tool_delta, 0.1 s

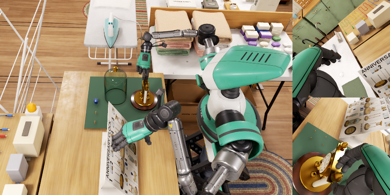R 80 1147 1240, -1 100 0, -9 0 -100, 27, tips 15 26 124, 24 68 125, 7 68 125, -10 41 66, -21 39 60. L 13 844 563, 0 100 0, 100 0 4, 96, tips 15 12 123, 21 -106 124, 4 -106 125, -13 -107 122, -28 -104 102. Base. Camera 1336, 5 73 68, 100 -7 0

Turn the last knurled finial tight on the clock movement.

R500500501500500444501t500499500i500500500m500500500l500500500 L500500500 B500500500
